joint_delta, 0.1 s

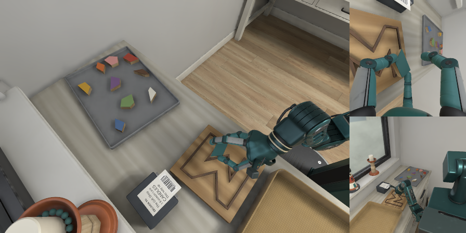R joints -55 40 103 17 -107 78, 438 469 123, 70 33 -63, 69 -55 47, 57, tips 0 -35 153, 36 21 152, -29 17 153. Torso joints 521. Base. Camera 414 708 677, 33 -35 -88, -72 -69 0

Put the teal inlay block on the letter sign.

R502501496502502499485t500503499i500500500m504497499 B485500500
